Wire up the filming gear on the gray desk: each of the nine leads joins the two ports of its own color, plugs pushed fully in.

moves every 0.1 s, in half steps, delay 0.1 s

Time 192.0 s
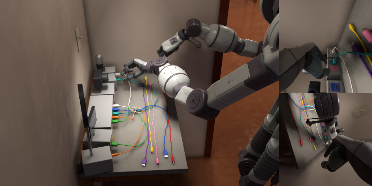C535 R528734681472580552411499454008t521538653i524578655m508554593e671724659 L470750649416552486532527409009t521463653i523421654m509445593e559712524

L541494408498474493500e507522439
L536492406500472494500e521528446
L531492403500470494500e522528450
L525492401500470492500e521524452
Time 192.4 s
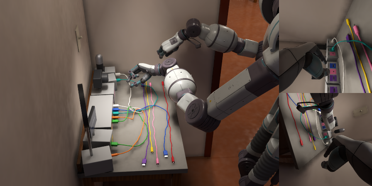C535 R528735681472581552411499454008t521538653i524578655m508554593e672724659 L479749629422556472549525417009t521463653i523421654m509445593e558716510

L521494400500472492500
L521494400500472494500
L529498402500470494500
L531498403500470494500e526520458
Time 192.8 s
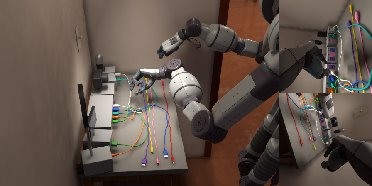C535 R528734681472581552411499454008t521538653i524578655m508554593e672724659 L485747607433561458566523428009t521463653i523421654m509445593e563721499

L533498401502470494500e525518455
L533498401502472494500e529518455
L535500402502472494500e537522457
L533500403502472494500e547526463
